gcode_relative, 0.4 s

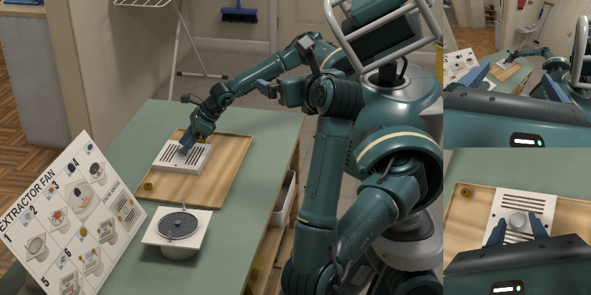R 515 -453 58, 62 6 -78, 10 -99 0, 48. L 255 148 561, 26 -93 -27, -96 -27 0, 110. Base. Camera 388 1225 1091, 0 -85 -53, -100 3 -5

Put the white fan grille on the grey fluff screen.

T1 G91 G1 X4.8 Y0.1 Z-11.4
